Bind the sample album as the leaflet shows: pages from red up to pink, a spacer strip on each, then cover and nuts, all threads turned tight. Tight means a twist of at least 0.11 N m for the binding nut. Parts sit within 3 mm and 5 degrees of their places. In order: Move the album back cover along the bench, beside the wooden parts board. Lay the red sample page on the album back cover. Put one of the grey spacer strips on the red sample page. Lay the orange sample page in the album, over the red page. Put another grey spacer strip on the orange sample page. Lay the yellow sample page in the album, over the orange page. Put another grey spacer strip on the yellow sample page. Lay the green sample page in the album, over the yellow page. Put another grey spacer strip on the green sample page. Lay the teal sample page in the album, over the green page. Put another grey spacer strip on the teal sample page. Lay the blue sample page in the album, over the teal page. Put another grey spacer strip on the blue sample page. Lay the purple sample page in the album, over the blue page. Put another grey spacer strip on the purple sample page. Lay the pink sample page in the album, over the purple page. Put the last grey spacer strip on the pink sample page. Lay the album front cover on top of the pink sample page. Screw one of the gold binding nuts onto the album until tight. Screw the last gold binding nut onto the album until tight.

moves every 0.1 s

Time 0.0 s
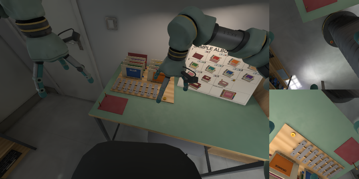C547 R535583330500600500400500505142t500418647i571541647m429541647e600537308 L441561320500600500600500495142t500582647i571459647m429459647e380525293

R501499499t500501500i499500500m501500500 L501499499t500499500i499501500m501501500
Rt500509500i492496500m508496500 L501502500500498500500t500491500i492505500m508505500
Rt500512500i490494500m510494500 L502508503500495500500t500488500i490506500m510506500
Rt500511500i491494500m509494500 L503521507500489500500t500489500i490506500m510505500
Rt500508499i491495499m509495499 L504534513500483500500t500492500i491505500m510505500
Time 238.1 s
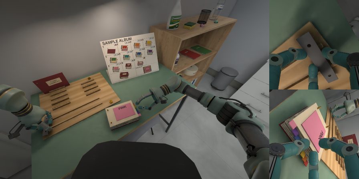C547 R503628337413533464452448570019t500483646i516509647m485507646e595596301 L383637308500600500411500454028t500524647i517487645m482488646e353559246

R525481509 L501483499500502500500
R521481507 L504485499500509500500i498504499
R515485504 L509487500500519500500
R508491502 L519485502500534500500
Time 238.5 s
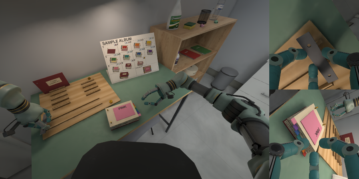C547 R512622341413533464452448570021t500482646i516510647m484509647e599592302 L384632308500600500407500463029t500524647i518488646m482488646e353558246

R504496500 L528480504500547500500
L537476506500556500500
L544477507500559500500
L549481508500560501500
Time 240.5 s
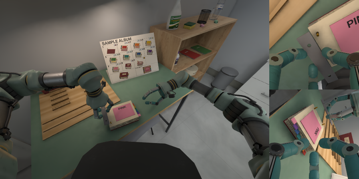C547 R512622341413533464452448570021t500482646i516510647m484509647e598592301 L456623321500600500592501539029t500524647i518488646m483488646e388568307

hold
L500499499
hold
L502501500
L504503500
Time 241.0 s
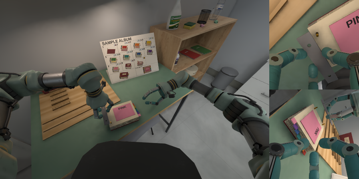C547 R512622341413533464452448570021t500482646i516510647m484509647e599592301 L456623321500600500592500539029t500524647i518488646m483488646e388568306

L507506501500499499500
L509508502500499498500
L509508503500499497500
L507507502
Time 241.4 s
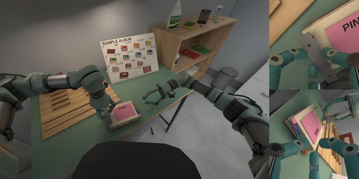C547 R512622341413533464452448570021t500482646i516510647m484509647e599592301 L459626322502600500592498539029t500524647i518488646m483488646e389570307

L504505501i496503498
L502504499
L501503499501500500500
L500503499
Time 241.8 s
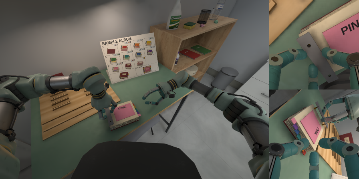C547 R512622341413533464452448570021t500482646i516510647m484509647e599592301 L460628323503600500592497540028t500524647i517487645m482488646e390572307

L500503499i498504499
L500503499
L500503499
L500502499
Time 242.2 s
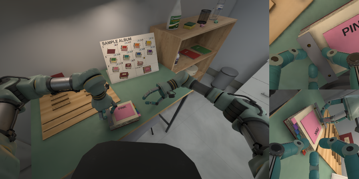C547 R512622341413533464452448570021t500482646i516510647m484509647e599592301 L460630323503600501592497539028t500524647i518487645m483488646e390573307

hold
hold
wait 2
L499501498502500495500
L499503498503500490500
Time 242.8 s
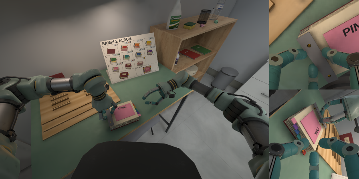C547 R512622341413533464452448570021t500482646i516510647m484509647e599592301 L460630323504600501592496539028t500524647i518488645m483487646e389573307

L498504498504500489500
L498503499504500491500t500495499i498503499m502503499
Lt500498500i499501500m501501500
L500501499501500497500t500501500i501500500m499500500
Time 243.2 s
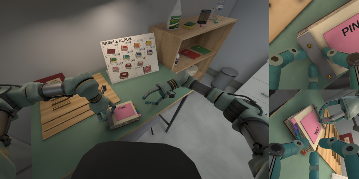C547 R512622341413533464452448570021t500482646i516510647m484509647e599592301 L460632323515599506591484539029t500524647i518488646m483487646e384577301

Lt500502499i502499500m498499500
Lt500503499i503498500m497498500
Lt500504500i504498500m496498500
Lt500504500i506498500m494498500
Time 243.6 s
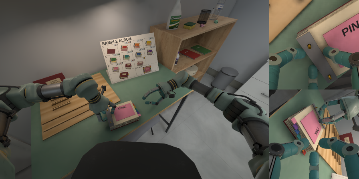C547 R512622341413533464452448570021t500482646i516510647m484509647e599592301 L460632323516598506590483539034t500527647i520486646m480486646e383578300

Li505499501
Lm496500501
hold
hold
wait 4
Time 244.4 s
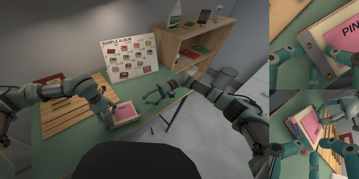C547 R512622341413533464452448570021t500482646i516510647m484509647e599592301 L460632323516598506590483539043t500530647i525485647m474485647e383578300

L499493500
L496486501500498500500t500496500i497503500m504503500
L488475506500494500500t500489500i491506500m505503500
L477469511500488500500t500492500i496503500m505503500
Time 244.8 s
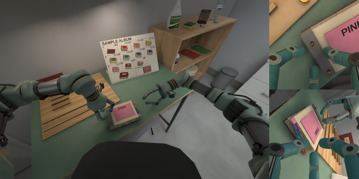C547 R512622341413533464452448570021t500482646i516510647m484509647e599592301 L458627324516598506589483543033t500523647i521488647m478487647e382575300

L463465519500481500500t500495500i495503500m505503500
L451465525499475501500t500497500i497502500m505503500
L443466530499470501500t500497499i495503498m504502498
L439467532499468501500t500498500i498501500m503502500
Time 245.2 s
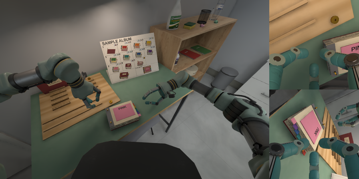C547 R512622341413533464452448570021t500482646i516510647m484509647e599592301 L440615334513599510572484568022t500519646i516491646m483490646e374567293

L438469533499467501500m501501500
L437470533499467501500
L437473534499466501500
L436478534500466501500
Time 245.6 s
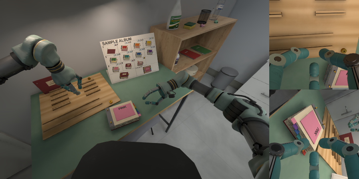C547 R512622341413533464452448570021t500482646i516510647m484509647e599592301 L418606346508599512539485591022t500519647i517490647m483490647e368561286

L435485535500466501500
L434491535499465501500
L433494535499465502500
L433496536499464502500
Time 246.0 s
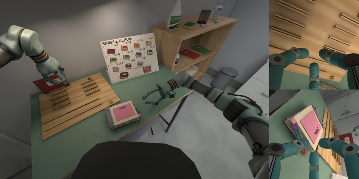C547 R512622341413533464451448570021t500482646i516510647m484509647e599592301 L394603358502599513498487599022t500519647i517490647m483490647e368558285

L433496536500464502500
L434497536500464502500
L439497533500467502500
L448497530500472502500
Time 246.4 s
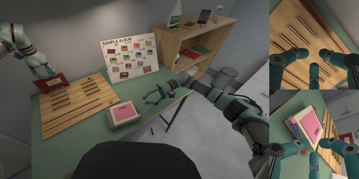C547 R512622341413533464451448570021t500482646i516510647m484509647e599592301 L370602370496599511457488590022t500519647i517490647m483490647e373556292

L462497522500479502500
L475497514500486502500
L488497507
hold
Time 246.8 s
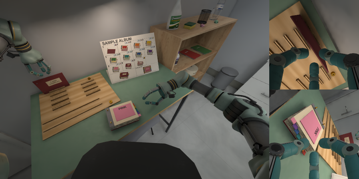C547 R512622341413533464451448570021t500482646i516510647m484509647e599592301 L361602375493599510443488581022t500519647i517490647m483490647e381553301

L500498499
hold
hold
hold
hold
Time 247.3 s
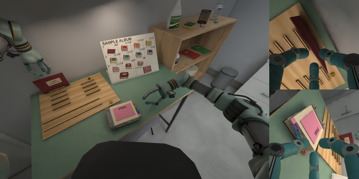C547 R512622341413533464451448570021t500482646i516510647m484509647e599592301 L361602376493599510443488582022t500519647i517490647m483490647e381553301

L503498498
hold
hold
hold
L502501498
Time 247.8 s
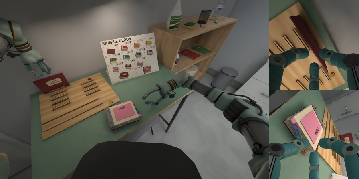C547 R512622341413533464451448570021t500482646i516510647m484509647e599592301 L361602376493599510443488582022t500519647i517490647m483490647e381553301

L502504497
L502510497501499500500
L502515497
L502518497502500501500
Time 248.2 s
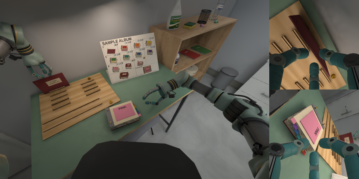C547 R512622341413533464451448570021t500482646i516510647m484509647e599592301 L361605375493599510443487581022t500519647i517490647m483490647e380556300

L502518497
L502514497502500501500
L502510497t500496500i496502500m504502500
Lt500495500i495503500m505503500
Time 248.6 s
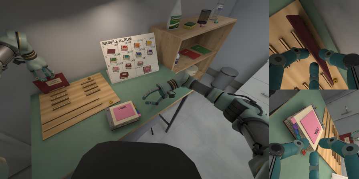C547 R512622341413533464451448570021t500482646i516510647m484509647e599592301 L362612375492599512443485581019t500517647i515491647m485491647e378560298

Lt500495500
Lt500495500i495503500m505503500
Lt500495500i495503500m505503500
Lt500495500i495503500m505503500
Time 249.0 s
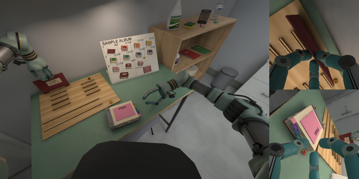C547 R512622341413533464451448570021t500482646i516510647m484509647e599592301 L362612375492599512443485581007t500511647i510494647m490494647e377560298

Lt500499500i495503500m505503500
Li499501499m506504499
Lt500494497i494504496m506504496
Lt500487494i488508492m511507492
Lt500481490i482511487m517511486
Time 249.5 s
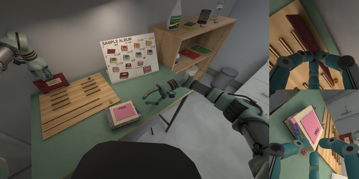C547 R512622341413533464451448570021t500482646i516510647m484509647e599592301 L361612375492599512443485581001t500510647i506495646m494495647e377560298

Lt500482490i482512487m518512486
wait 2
Lm517513487
Lt500483490i483513487
hold
L502495498
L502491498
L503482496502500502500
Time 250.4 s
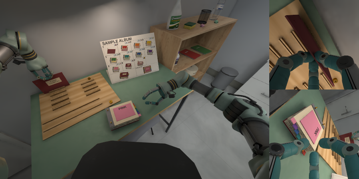C547 R513622341413533464451448570021t500482646i516510647m484509647e599592301 L362611375492599512443485581000t500509647i506496646m494496646e378560297

L505472493505500504500
R500497498502500501500 L508461488509500507500
R498496498504499502500 L512454482513500509500i484513488m516514487
R496494498509498505500 L519451475516500511500e473496464
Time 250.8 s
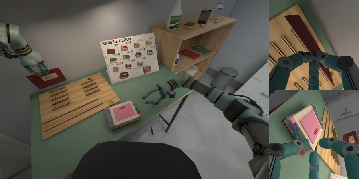C547 R512621341412533464452445568021t500482646i516510647m484509647e599592301 L364598371483596523445471578000t500509647i506496646m494496646e371556290

R494493498512498509500 L526451470518501512500i482512486m519512486
R491491498517497512500 L536458467515501510500
R489489499521496515500 L546466467510502507500
R488487499524495517500 L558479469502502502500
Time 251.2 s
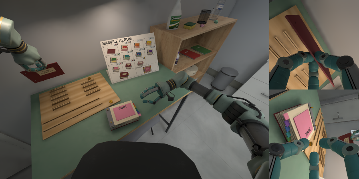C547 R509618341409527467459426553021t500482646i516510647m484509647e599594300 L377583361472588540451452572000t500509647i506496646m494495646e364555278

R488487499524495518500 L565489473496503498500
R488487499524495518500 L570495476491503495500e516484525
R487488499525495517500 L572498477489503494500e519479528
R487487498525495518500 L572499476488503494500e522478530
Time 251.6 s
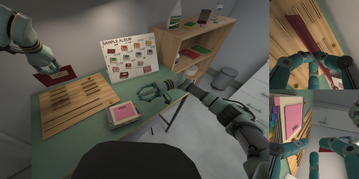C547 R504614341407517467473408529021t500482646i516510647m484509647e596599300 L397582354477591534451459577000t500509647i506496646m494495646e367550283

R487487498525495518500 L572500475487504493500e525482532
R488487498525495518500 L571503475485504492500e528488534
R487487499524495517500 L571505476484505491500
R488488499522495516500 L570508477482505491500
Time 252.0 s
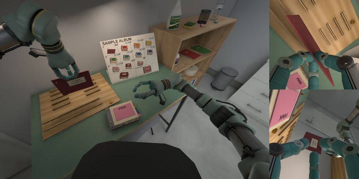C547 R499609341407506465496400495021t500482646i516510647m484509647e591602300 L426584344488598517452480585000t500509647i506496646m494495646e375545294

R489489499520496514500 L570510478482505490500
R492491499516497511500 L570510478481505489500
R494493498511498508500 L570511477481505489500
R497495498506498504500 L565510478482505490500
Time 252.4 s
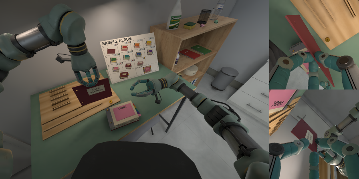C547 R496607341408501462508403478021t500482646i516510647m484509647e586604301 L447588337499600497456502590000t500509647i506496646m494495646e388548307

L559509480484505491500
L546507484488504493500
L532505488491503495500
L518502493495501497500
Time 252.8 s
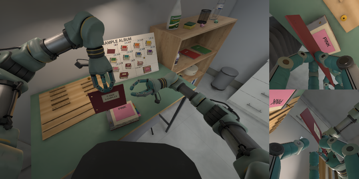C547 R496606340408500461510403476021t500482646i516510647m484509647e585603302 L466591331508598479462522590000t500509647i506496646m494496646e399554315

hold
hold
hold
hold
hold
